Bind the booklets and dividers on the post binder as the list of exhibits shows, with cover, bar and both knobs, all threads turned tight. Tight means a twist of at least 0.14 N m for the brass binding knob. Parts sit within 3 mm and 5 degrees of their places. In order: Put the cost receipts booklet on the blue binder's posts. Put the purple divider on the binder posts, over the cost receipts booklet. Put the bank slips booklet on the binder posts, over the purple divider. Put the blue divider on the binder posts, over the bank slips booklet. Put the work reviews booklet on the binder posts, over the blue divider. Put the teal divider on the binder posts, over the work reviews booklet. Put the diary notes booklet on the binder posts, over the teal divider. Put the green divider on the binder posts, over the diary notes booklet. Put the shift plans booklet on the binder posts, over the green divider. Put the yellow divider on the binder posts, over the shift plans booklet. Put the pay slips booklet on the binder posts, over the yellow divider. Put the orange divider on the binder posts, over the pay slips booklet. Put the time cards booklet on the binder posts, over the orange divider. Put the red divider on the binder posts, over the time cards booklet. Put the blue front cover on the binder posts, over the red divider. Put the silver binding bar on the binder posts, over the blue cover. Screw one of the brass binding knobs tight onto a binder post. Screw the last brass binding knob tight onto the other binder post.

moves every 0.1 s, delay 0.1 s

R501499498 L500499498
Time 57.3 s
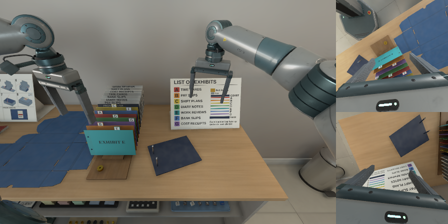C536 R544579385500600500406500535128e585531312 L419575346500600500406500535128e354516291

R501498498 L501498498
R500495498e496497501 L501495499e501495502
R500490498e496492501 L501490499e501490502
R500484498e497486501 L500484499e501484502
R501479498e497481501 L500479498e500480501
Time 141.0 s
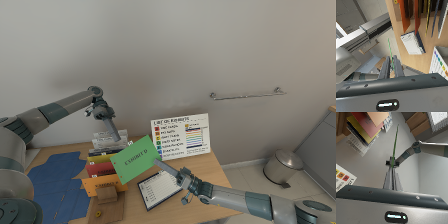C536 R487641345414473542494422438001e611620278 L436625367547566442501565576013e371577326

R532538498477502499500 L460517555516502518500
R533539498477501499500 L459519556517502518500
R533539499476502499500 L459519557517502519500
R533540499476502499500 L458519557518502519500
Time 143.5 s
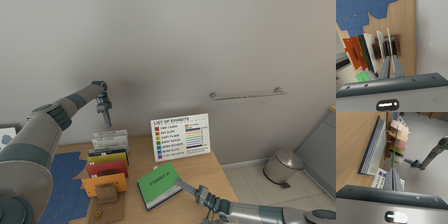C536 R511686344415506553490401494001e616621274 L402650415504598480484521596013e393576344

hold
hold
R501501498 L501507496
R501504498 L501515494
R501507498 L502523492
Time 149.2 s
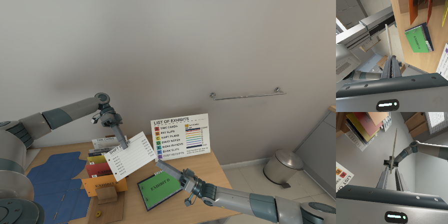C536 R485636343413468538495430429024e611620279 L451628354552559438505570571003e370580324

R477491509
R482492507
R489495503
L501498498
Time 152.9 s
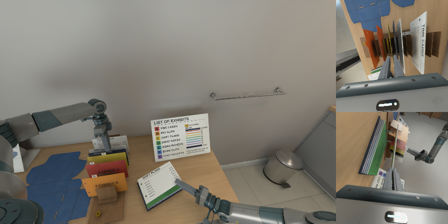C536 R511686344416506553490401494003e616621273 L414658375504598480483521596012e364575319

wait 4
R500498499
hold
hold
R500499498 L501507497
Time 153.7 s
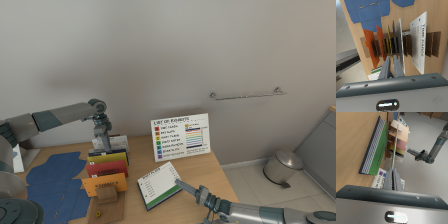C536 R511686344416506553489401494003e616621273 L414658375504598480483521596012e364575319

R500501498 L501515496
R500505498e493502504 L501522494
R500509499 L501524494
R500514499500500499500 L501524493
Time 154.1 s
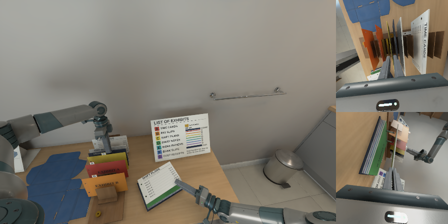C536 R511687344416506553489401494003e615622274 L414663374504598479483521596012e365577319

R500518499499500499500 L501523494
R500518499498500499500 L501520493
R501517499497500499500 L502517494
R501511499 L501511496
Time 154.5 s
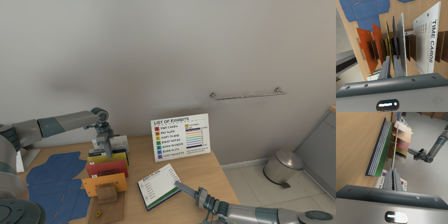C536 R511694344416508553488401495003e611624274 L414671372504598479483521596012e365580319

hold
hold
R500499499500500501510 L501498498500501500488
R500498499500500501509 L501498498
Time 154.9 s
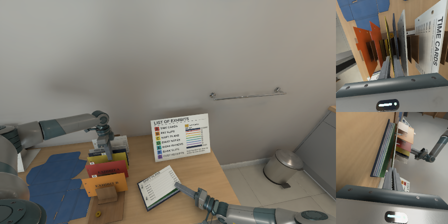C536 R511696344416509553487401497005e611624275 L414674372504598479483521596012e366581319

hold
hold
R501499499500501500500 L500497500
R505502499497501499500 L500488501
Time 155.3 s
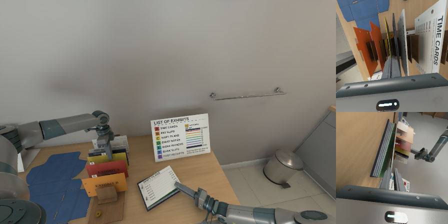C536 R511696345416509553488401497012e610624275 L414674372504598479484521596001e366581319

R511505499493501499500 L500476503
R520507501491501498500 L499459507
R528507502491501498500 L499446509
R539504503 L499437511
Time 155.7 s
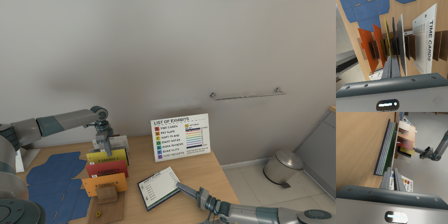C536 R516698345417515553486401506012e614622275 L414662374504598479484521596001e365577319

R544499503498500500512 L499433511
R532484502506499501500 L501433509499500499500
R512468500513499501500 L506435506497499498500
R487453497519498501500e510494497 L519450495493499493500
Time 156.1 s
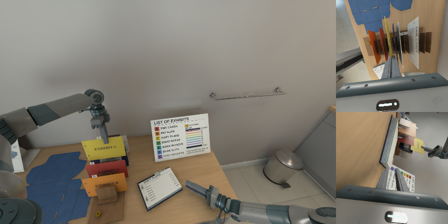C536 R527694346416513553486401503024e619617274 L414640378505598479484522596001e364571320

R472445496522498501500 L531468484488499488500e510498512
R463441495523498502500 L540483476485499484500
R460440494524498502500 L544489473484498483500
R460441493524497503500 L545491472484498483500
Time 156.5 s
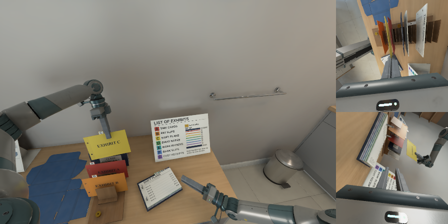C536 R516676345415498553488404477024e621617273 L426632372520591465487538591001e367571323

R461440493524497503500 L545491472484498483500
R461440492524497503500 L544491473484499483500
R461441492524498502500 L544491473484499483500
R462443492524498502500 L542491474484498483500
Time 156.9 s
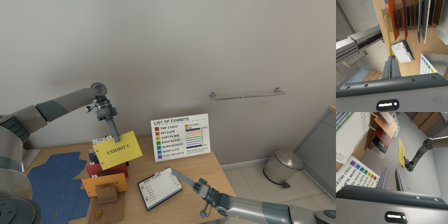C536 R502655343414481547491414450024e619619273 L441629363538577449495557582001e370576325

R464446492522498502500e485500515 L539491475485498484500
R471455493518498502500e486498515 L532492480487498487500e508512505
R479466495513498501500 L524493485491499491500
R489481497508499501500 L514495491495500495500
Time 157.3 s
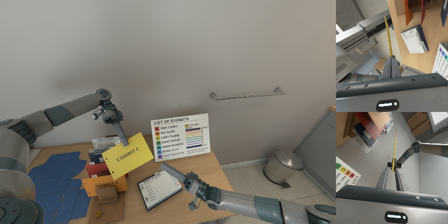C536 R491639341413470540494427432024e615618277 L453626356550561439504569572001e372580326

R495491497 L507497494498500497500
hold
L501499498
hold
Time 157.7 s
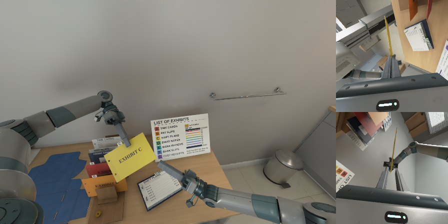C536 R490637341413468538495430429024e614619278 L454626355552558438506570571001e372580326

R500499499
R494499501
R486498502500501500500
R478495505
R475492507
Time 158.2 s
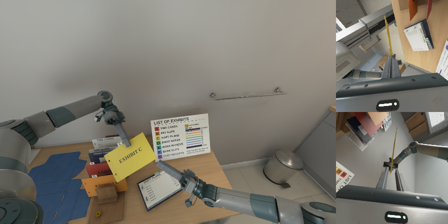C536 R487637342413468539494429429024e611620279 L454626355552559438506570571001e372580326

R477491508
R482493507
R489495504
hold
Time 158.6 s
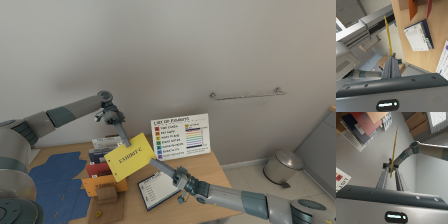C536 R479635345414468539494430429024e606621281 L454626355552559438506570571001e372580326

hold
R500499498500500500476
hold
hold
